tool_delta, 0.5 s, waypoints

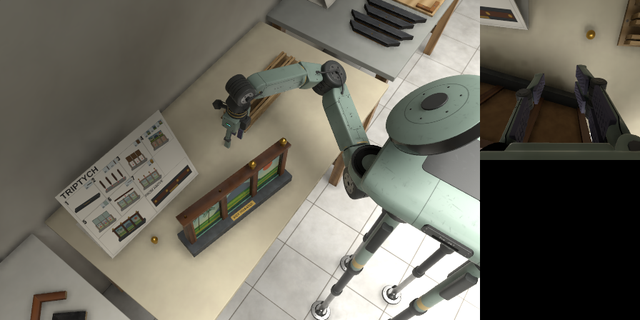R -28 1175 815, -11 99 0, 55 6 83, 46. Base. Camera 1360, 0 85 53, 100 0 0

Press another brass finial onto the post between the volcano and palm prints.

R561579622497510471500 B500500500
